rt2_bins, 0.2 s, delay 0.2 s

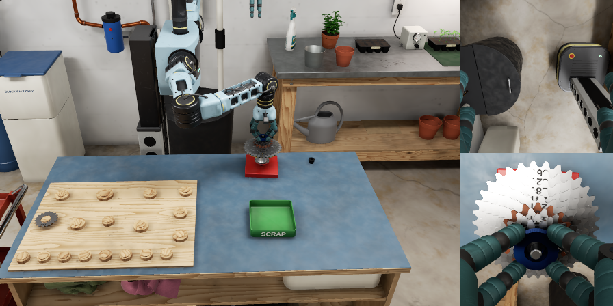R 386 -364 157, 0 0 -100, -100 -1 0, 17, tips 19 -17 130, 19 17 131, -19 16 130, -19 -17 130. L 382 421 398, 0 0 -100, 0 -100 0, 112, tips 19 66 131, 19 -66 131, -19 -66 131, -19 66 131. Base. Camera 262 -1738 1031, 0 82 -57, 100 0 0

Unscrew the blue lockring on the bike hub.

0 128 128 128 128 128 128 250 128 128 128 128 128 128 128 128 128 128 128 128 128 128 128 128 128 128 0 128 128 128 128 128 128 128 128 128 128 128 128 128 128 128
